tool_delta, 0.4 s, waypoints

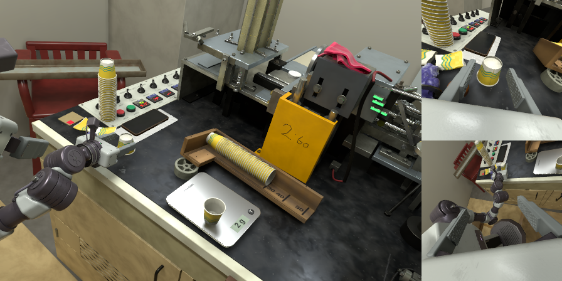R -228 288 345, -8 65 75, 95 28 -14, 104. L -154 640 790, 44 29 85, 89 0 -46, 64. Camera 683, 11 60 80, 98 -18 0

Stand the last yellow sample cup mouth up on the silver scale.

R500500500 L490500518500500500500
